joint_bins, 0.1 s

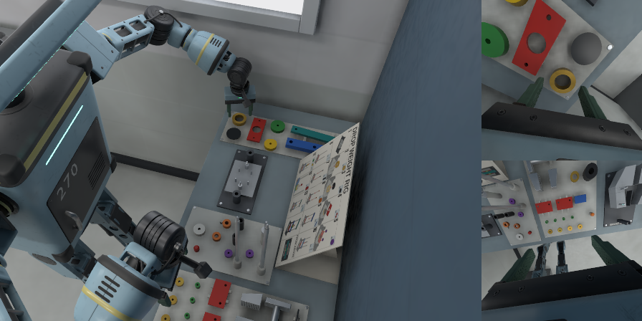R joints 91 45 -75 116 91 -102 71, 387 -192 312, 0 0 -100, 0 -100 0, 110. L joints 45 73 -62 82 79 -66 -65, 371 552 48, 1 0 -100, -96 -29 -1, 68. Torso joints 519. Base. Camera 593 -460 1182, -12 57 -81, 98 22 1

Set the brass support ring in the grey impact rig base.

128 128 128 128 128 128 128 255 127 127 128 126 127 130 128 158 128 128 128 128
